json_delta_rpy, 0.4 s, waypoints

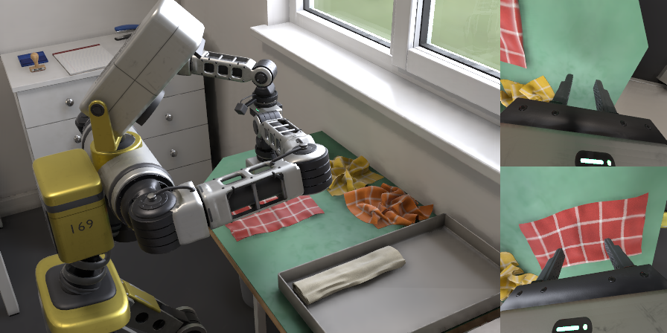R 406 40 50, 0 0 -100, -100 1 0, 75. L 499 243 92, 0 0 -100, 1 100 0, 40. Base. Camera -151 -1078 875, 35 79 -50, 90 -44 -5

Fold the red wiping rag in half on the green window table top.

{"right": {"position": {"x": -1.2, "y": -0.8, "z": -35.8}, "rotation": {"roll": -0.1, "pitch": -0.1, "yaw": -0.1}}, "left": {"position": {"x": 0.2, "y": 0.2, "z": -0.2}}}
